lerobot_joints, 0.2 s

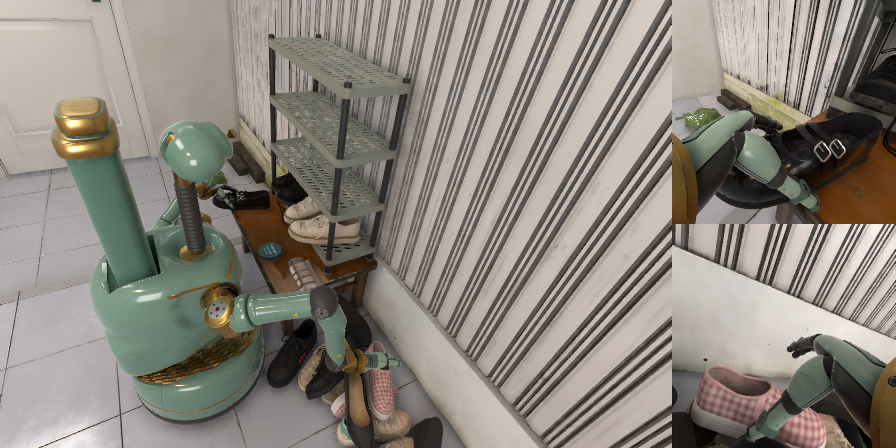R joints 117 25 -17 107 -25 52 38, 458 -329 194, 43 23 -87, 81 -53 25, 81, tips 12 -18 100, 18 96 100, 3 96 101. L joints 140 147 78 112 75 63 -135, 266 492 302, 70 -33 -63, -42 -91 0, 81, tips 12 13 102, 18 -92 103, 4 -93 104. Torso joints 14. Camera -4 -727 1150, 42 66 -62, 88 -47 9
{"right_j1.pos": 116.8, "right_j2.pos": 25.3, "right_j3.pos": -16.9, "right_j4.pos": 106.6, "right_j5.pos": -25.2, "right_j6.pos": 51.8, "right_j7.pos": 38.2, "right_grip.pos": 100, "right_thumb_x.pos": 12.4, "right_thumb_y.pos": -17.7, "right_thumb_z.pos": 99.8, "right_index_x.pos": 17.7, "right_index_y.pos": 96.3, "right_index_z.pos": 100.4, "right_middle_x.pos": 3.3, "right_middle_y.pos": 96.5, "right_middle_z.pos": 101.4, "left_j1.pos": 139.6, "left_j2.pos": 146.8, "left_j3.pos": 77.7, "left_j4.pos": 112.3, "left_j5.pos": 75.1, "left_j6.pos": 62.8, "left_j7.pos": -135.5, "left_grip.pos": 100, "left_thumb_x.pos": 12.2, "left_thumb_y.pos": 13.1, "left_thumb_z.pos": 102.3, "left_index_x.pos": 17.7, "left_index_y.pos": -92.4, "left_index_z.pos": 102.9, "left_middle_x.pos": 3.7, "left_middle_y.pos": -93.0, "left_middle_z.pos": 104.0, "t1.pos": 14.5}

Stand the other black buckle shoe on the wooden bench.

{"right_j1.pos": 116.8, "right_j2.pos": 25.3, "right_j3.pos": -16.9, "right_j4.pos": 106.6, "right_j5.pos": -25.2, "right_j6.pos": 51.8, "right_j7.pos": 38.2, "right_grip.pos": 100, "right_thumb_x.pos": 12.5, "right_thumb_y.pos": -17.8, "right_thumb_z.pos": 99.7, "right_index_x.pos": 17.6, "right_index_y.pos": 96.3, "right_index_z.pos": 100.4, "right_middle_x.pos": 3.3, "right_middle_y.pos": 96.5, "right_middle_z.pos": 101.4, "left_j1.pos": 138.9, "left_j2.pos": 146.5, "left_j3.pos": 79.7, "left_j4.pos": 111.9, "left_j5.pos": 76.6, "left_j6.pos": 63.9, "left_j7.pos": -136.1, "left_grip.pos": 100, "left_thumb_x.pos": 12.3, "left_thumb_y.pos": 12.9, "left_thumb_z.pos": 102.3, "left_index_x.pos": 18.1, "left_index_y.pos": -92.5, "left_index_z.pos": 102.5, "left_middle_x.pos": 3.6, "left_middle_y.pos": -93.5, "left_middle_z.pos": 103.5, "t1.pos": 14.5}
